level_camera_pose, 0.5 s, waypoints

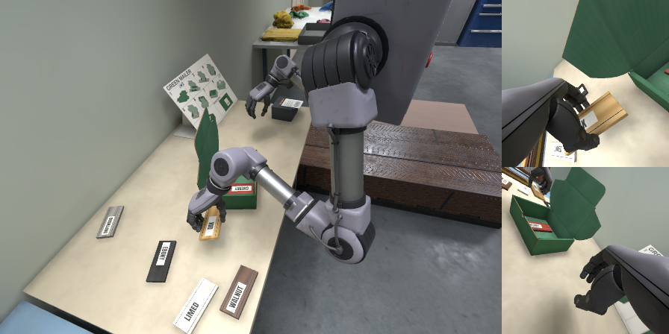R -10 581 957, -16 99 -8, -87 -17 -46, 31, tips 14 24 124, 23 70 125, 5 70 125, -13 71 121, -33 70 110. L -165 608 425, 10 98 -19, 99 -11 -4, 51, tips 15 -13 124, 23 -78 126, 5 -78 126, -13 -77 121, -33 -71 109. Base. Camera 714, -5 68 73, 100 7 0
R498645489484599492413483454031t500500500i500500500m500500500r500500500l500500500 L459652356510598481599489496051t500500500i500500500m500500500r500500500l500500500 B500500500

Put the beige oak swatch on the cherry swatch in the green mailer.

R497645489484598492413483454031m500499500r500499500l500499500 L474648380528595485584469456036t502475496i499513498m500509498r500503500
